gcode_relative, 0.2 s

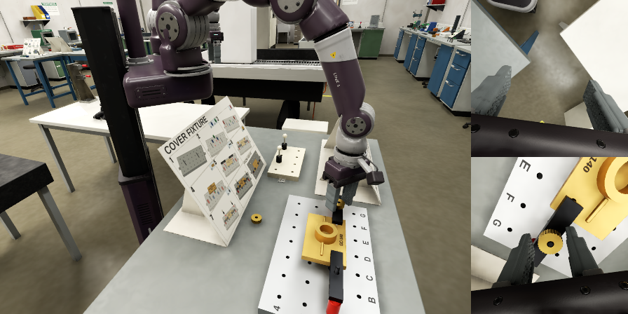R 350 -507 90, -1 1 -100, -100 -7 1, 42. L 277 331 334, -1 0 -100, -1 100 0, 94. Base. Camera -58 -899 521, 28 82 -49, 94 -34 -4

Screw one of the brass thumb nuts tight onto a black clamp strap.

T1 G91 G1 X-0.1 Y-0.4 Z-0.2 A0.0 B0.1 C0.3 S2.1
